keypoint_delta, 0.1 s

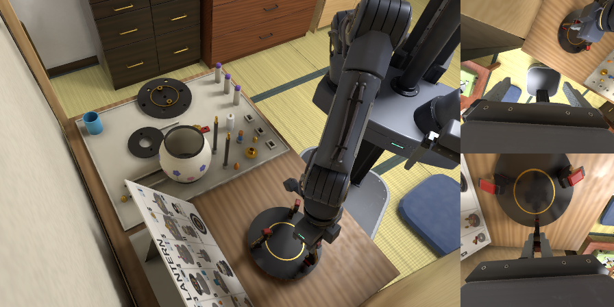R 245 740 274, 14 98 -15, 74 0 68, 11. L 446 522 333, 0 100 0, -83 0 55, 110. Base. Camera 861, 5 81 58, 100 -7 0

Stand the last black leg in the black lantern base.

R499511502508500506492500491 L500500500499500500499500500 B500500500
